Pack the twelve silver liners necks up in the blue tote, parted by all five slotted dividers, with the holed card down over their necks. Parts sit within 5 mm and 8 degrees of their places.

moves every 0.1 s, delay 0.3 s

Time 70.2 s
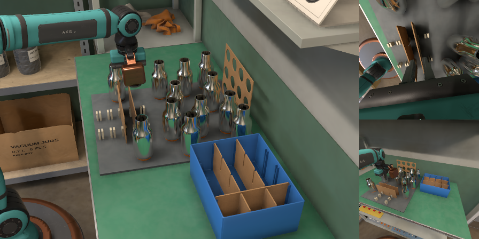C536 R457698559500600500598500522020

R499521500
R499511500
hold
hold
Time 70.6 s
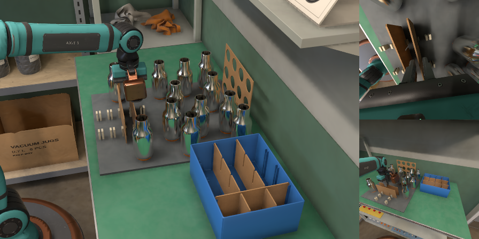C536 R457711558500600500598500522020

hold
R499499499500499500480
hold
hold
R500499499500500500500
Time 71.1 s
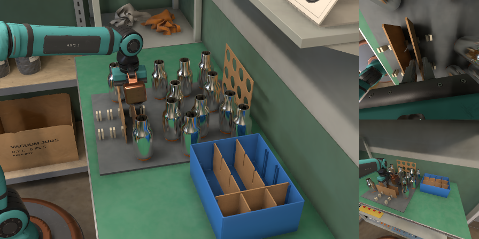C536 R457713559500600500598500522020

hold
hold
R499484500
R499468500
R499446500
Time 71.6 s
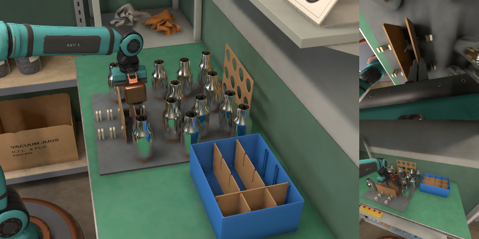C536 R457713558500600500597500522002

R499432499
R499422499
R499419499
R502421498500501500500
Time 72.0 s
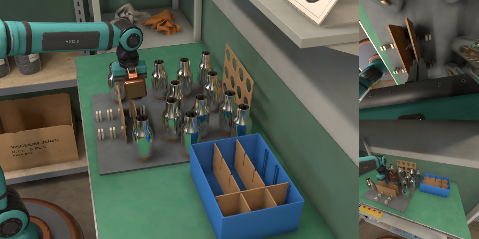C536 R457707559500600500598500522002

R508427494500502500500
R524437484500507501500
R542446473500512501500
R558457460499519500500
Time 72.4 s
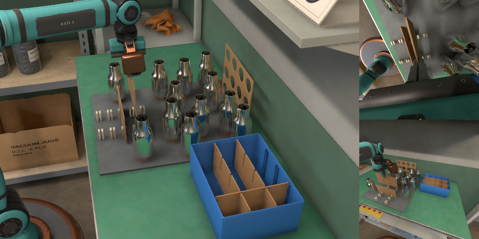C536 R458684559500600500598500522002

R567466451499523500500
R570479441499528500500
R569490435499530500500
R567501430498532500500
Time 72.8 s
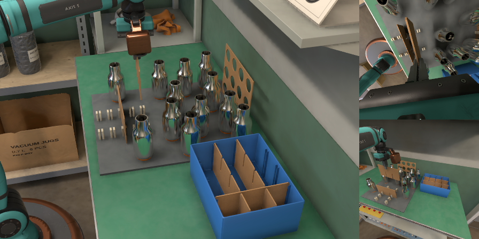C536 R467666553500600500599500513002

R565509427498533500500
R562515425498533500500
R561518425498532500500
R560520424498531500500
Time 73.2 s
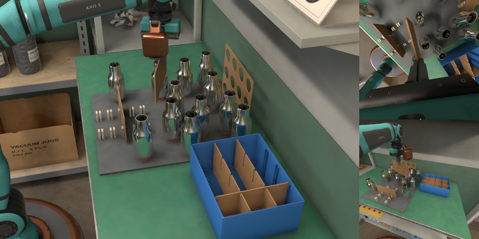C536 R488661535499600500599501484002

R560519424498530500500
R560519424498530500500
R560519424499531500500
R560520425499532500500
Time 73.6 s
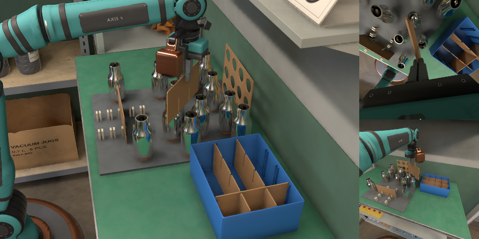C536 R506666514498600499588501452002

R560522426499534500500
R559524430498536500500
R556524436498536500500
R546521448499531500500
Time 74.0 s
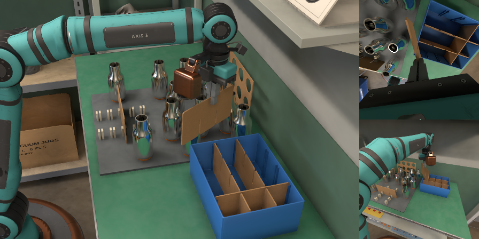C536 R524672491497600499569501427002

R534517462499525500500
R519510478
R509504489
R503501496500503500500
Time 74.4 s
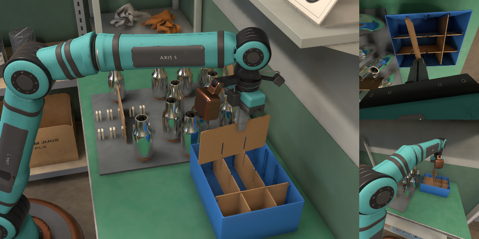C536 R541679472496600499538500408002

hold
hold
hold
hold
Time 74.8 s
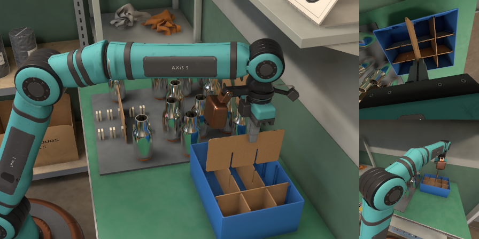C536 R546682466496600499526500403002

hold
R498498502
R498498503
hold
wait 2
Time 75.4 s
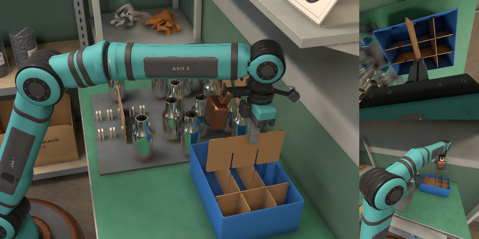C536 R547682466496600499526500403002

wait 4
R498501501
R499505501
R499510501
R500514501
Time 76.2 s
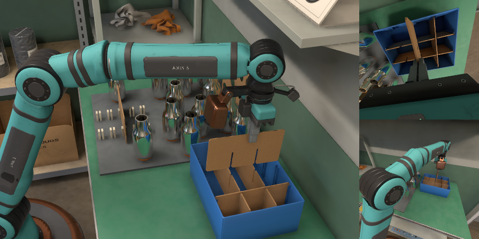C536 R546682466496600499526500403002

R501514501
R503513502
R502512501500500499500
R500511501500500498500
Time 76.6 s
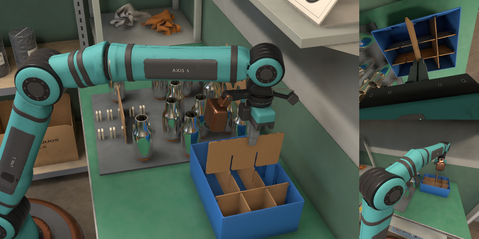C536 R547685466496600499526500403002

R496513500500500496500
R495514500501500496500
R495513500
hold
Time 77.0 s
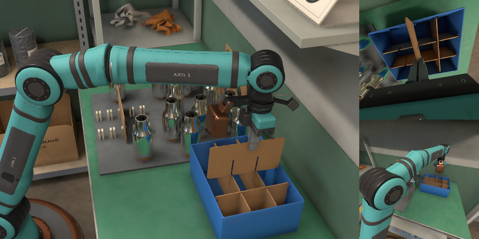C536 R547689466497600499526500403002

R498503500500500499500
hold
hold
R499498501
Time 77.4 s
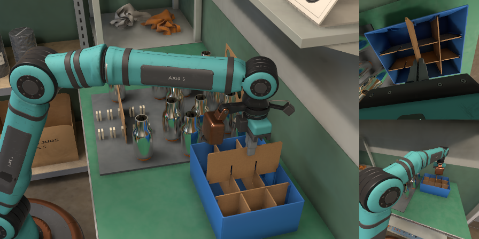C536 R546693466499600500526500403002

R499500501
R499509501
R498522501
R498536501
R499545501
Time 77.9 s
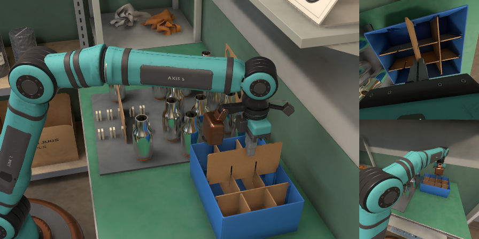C536 R546693466500600500525500403002

R499544501
R499539501
R498529500
R498521500
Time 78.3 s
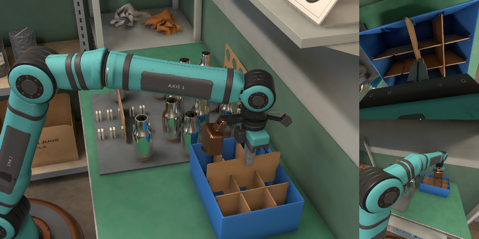C536 R546704466500600500525500403002

R498513500
R499506501500500500512
hold
hold
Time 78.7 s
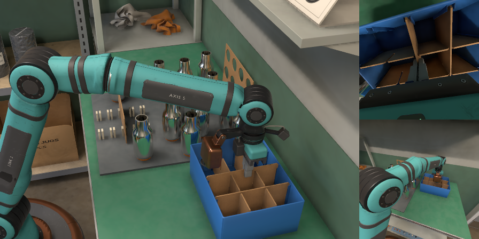C536 R546714466500600500525500403002

hold
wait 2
R499485500
R497472503500499500500
R486458516500493500500
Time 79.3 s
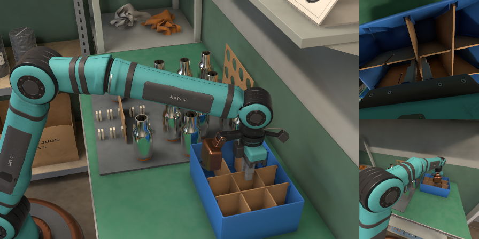C536 R546715466500600500525500403014

R472453532500486500506
R458453548500480500500
R450455557500476500500
R445460561500475500500
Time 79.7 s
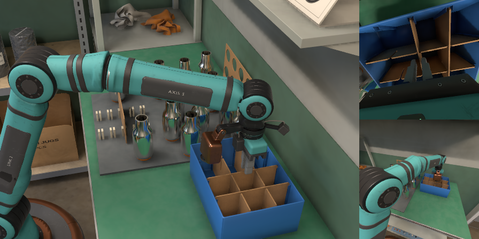C536 R545708468500600500528500404014

R442465563500475500500
R438472564500476500500
R436477564500477500500
R435483565501477500500
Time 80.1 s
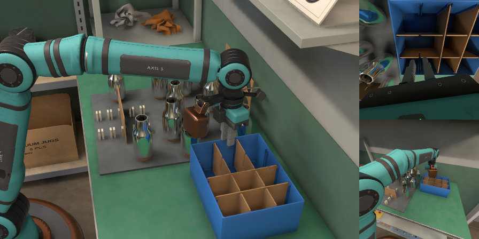C536 R531695484500600500550500413020

R434487565501477500500
R435490567501476501500
R436491568500475501500
R437492569500473501500
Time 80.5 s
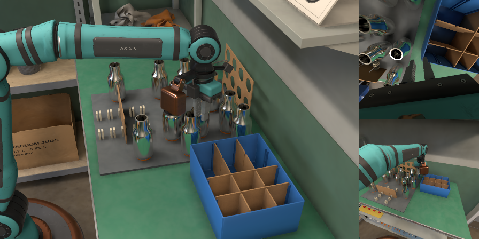C536 R512688503500600499569499428020

R438493569500471500500
R436496566501469500500
R433499564501467500500
R429505558501466501500
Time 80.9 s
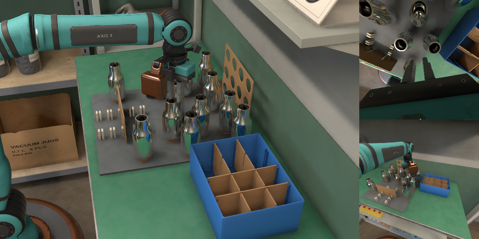C536 R494685524500600499586499449020

R426511553501465501500
R424517545501465501500
R426521538501467501500
R436521528501472500500
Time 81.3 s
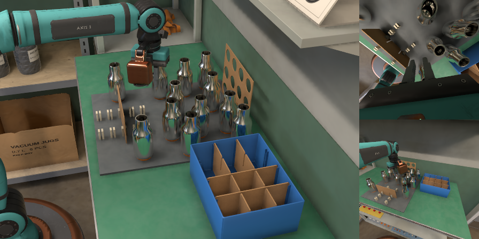C536 R474686543501600499598499480020

R450518520501478500500
R469512511
hold
hold
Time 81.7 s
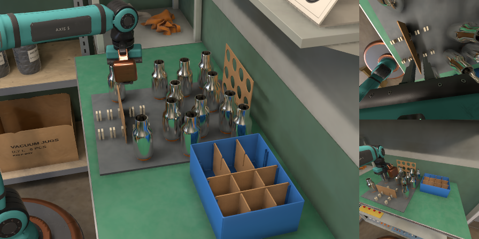C536 R453692554501600499599500513020

R497500501500499501500
R498499500
hold
hold
